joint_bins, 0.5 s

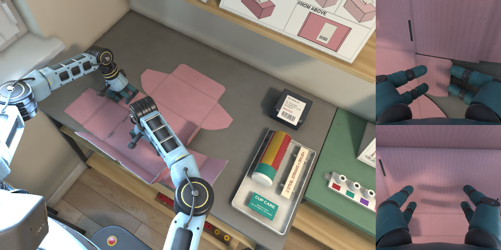R joints 83 -10 -93 57 -95 85 155, 483 108 31, 1 0 -100, -2 100 0, 93, tips 19 -55 131, 19 55 131, -19 54 131, -19 -54 131. L joints 79 44 -91 53 -70 75 96, 586 304 2, 0 -37 -93, -2 93 -37, 34, tips 18 25 109, 19 -25 110, -19 -25 110, -19 25 109. Torso joints 604. Base. Camera 182 -206 940, 42 23 -88, 56 -83 5

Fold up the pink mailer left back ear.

128 157 127 161 127 127 132 211 128 128 128 128 128 128 128 128 128 128 128 128 128 126 128 132 127 126 134 78 128 128 128 128 128 128 128 128 128 128 128 128 128 128 128 128
